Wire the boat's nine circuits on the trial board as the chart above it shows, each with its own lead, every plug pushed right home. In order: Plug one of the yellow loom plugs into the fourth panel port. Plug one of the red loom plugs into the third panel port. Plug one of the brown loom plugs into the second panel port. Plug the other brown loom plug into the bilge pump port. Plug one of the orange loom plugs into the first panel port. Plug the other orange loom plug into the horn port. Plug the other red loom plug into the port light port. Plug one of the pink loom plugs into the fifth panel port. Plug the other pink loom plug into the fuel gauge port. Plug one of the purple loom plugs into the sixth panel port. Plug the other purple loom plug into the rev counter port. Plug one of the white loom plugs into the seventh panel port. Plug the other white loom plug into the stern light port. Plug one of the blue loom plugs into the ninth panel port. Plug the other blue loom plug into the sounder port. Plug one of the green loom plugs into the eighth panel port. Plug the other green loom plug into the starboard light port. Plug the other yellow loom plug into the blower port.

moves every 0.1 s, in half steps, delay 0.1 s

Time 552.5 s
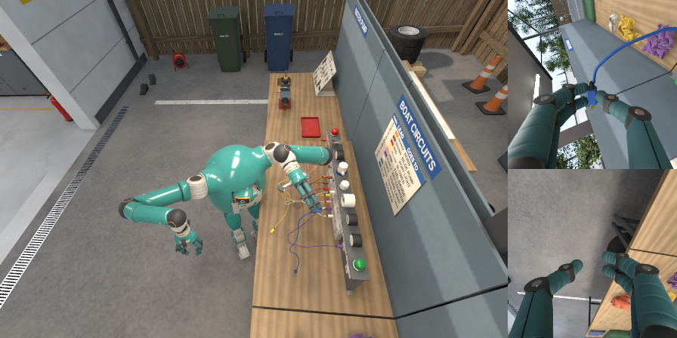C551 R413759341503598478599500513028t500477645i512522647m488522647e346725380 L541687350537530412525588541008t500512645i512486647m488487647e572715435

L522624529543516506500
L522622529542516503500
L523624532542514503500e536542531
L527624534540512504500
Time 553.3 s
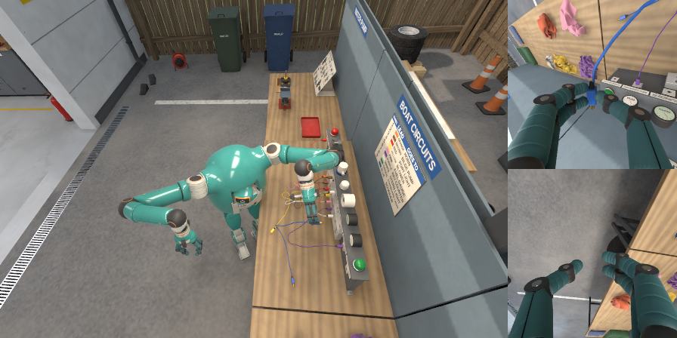C551 R413759341503598478599500513028t500477645i512522647m488522647e346725381 L552741365518576438531555577008t500512645i512486647m488487647e588736449

L536618547528498501500t500475486i500522490m500521490
L537616549525496502500t500479489i500518492m500517492
L539614550523494502500t500480490e519530555
L540614553523492502500m500516493
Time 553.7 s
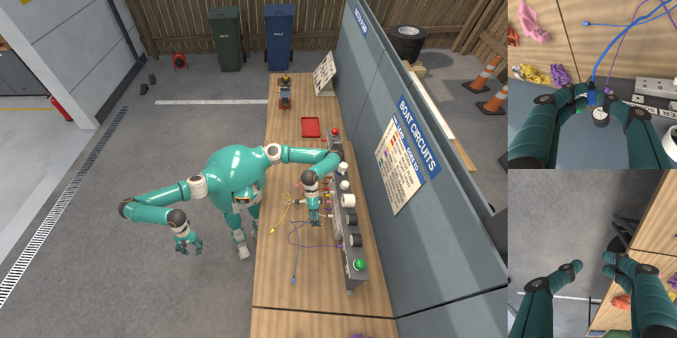C551 R413759341503598478599500513028t500477645i512522647m488522647e346725381 L559767376518588455528539588008t500512645i512486647m488487647e592744460

L540612553523492502500
L540610548522494501500t500480490
L540610544522494501500
L540608538519494502500
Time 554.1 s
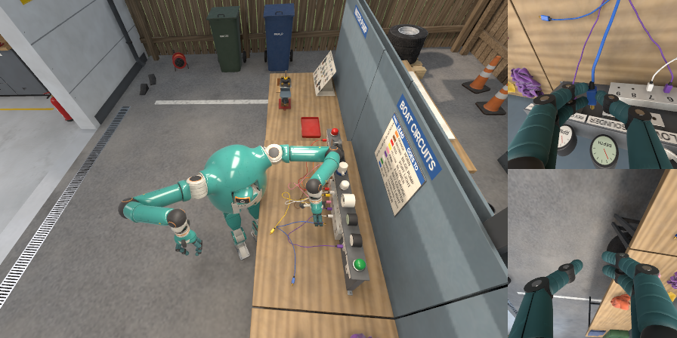C551 R413759341503598478599500513028t500477645i512522647m488522647e346725381 L568792387519594471523525594009t500512645i512486647m488487647e594751470

L541604527515496500500
L539600515513496499500
L538596508511496500500t500479489m500517492
L537588501508498501500
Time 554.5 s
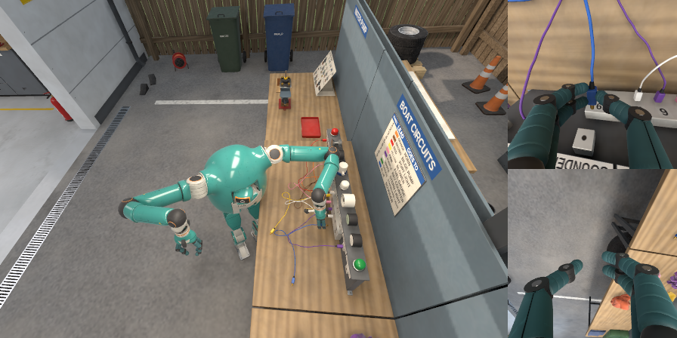C551 R413759341503597478599500513028t500477645i512522647m488522647e346725381 L577815393519597483520514597009t500512645i512486647m488487647e595759473

L532580497506498501500
L524562495504498500500t500476487i500521490m500519491
L519544497t500474485i500523489m500522489e499514493
L509522500501500498500t500475486i500522490m500521490
